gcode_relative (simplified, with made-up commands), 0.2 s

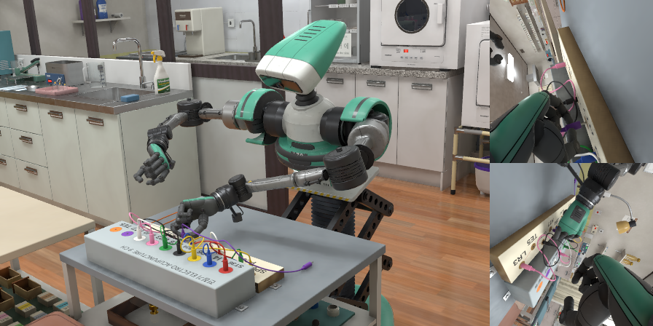R 598 -247 164, 90 -1 -43, 0 100 -1, 12, tips 17 27 107, 18 66 107, 6 43 74, -10 40 66, -22 39 59. L 634 -52 54, 85 28 -44, -34 94 -6, 0, tips 17 -36 106, 19 -57 108, 7 -45 63, -10 -43 56, -22 -42 51. Base. Camera 1573 1043 676, -71 -64 -28, -66 75 -5

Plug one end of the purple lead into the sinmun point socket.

T1 G91 G1 X0.0 Y0.0 Z0.0 A0.0 B0.0 C0.0 S12.1
T2 G91 G1 X-0.5 Y0.0 Z-0.5 A0.0 B0.0 C0.0 S0.3
T2 M100 (thumb) 0.9 -3.6 -2.1
T2 M100 (index) 1.0 3.6 -2.1
